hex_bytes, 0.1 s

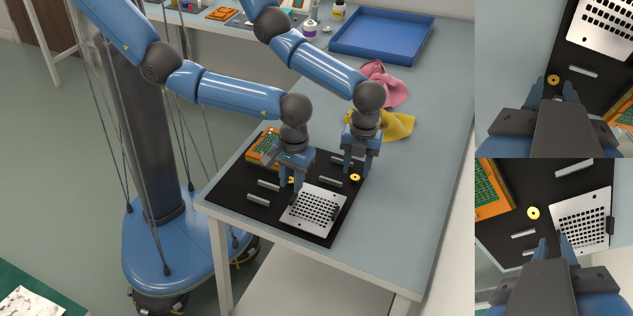R 100 749 770, 0 100 1, 81 1 -58, 28. L 277 771 837, 0 100 0, -93 0 37, 40. Base. Camera 822, -3 65 76, 100 5 0

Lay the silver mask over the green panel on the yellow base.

7DF8238157FA8037A8B3B7FC7FC8017FE7F77F9930800800800
